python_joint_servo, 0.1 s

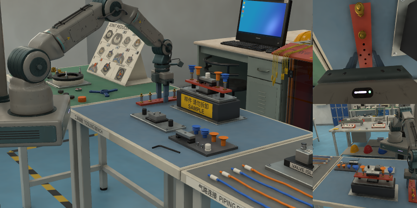R joints -40 58 2 69 -3 52 16, 546 422 16, 1 -1 -100, 45 -89 1, 44. Torso joints 506. Base. Camera 357 -1750 591, 7 96 -27, 100 -8 0
arm.servo_j([-0.696, 1.018, 0.040, 1.209, -0.054, 0.916, 0.277])
arm.gripper.move(0.044)
torso.move(0.506)
base.move(0.000, 0.000, 0.000)

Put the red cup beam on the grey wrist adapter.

arm.servo_j([-0.707, 0.940, 0.025, 1.262, -0.036, 0.941, 0.340])
arm.gripper.move(0.034)
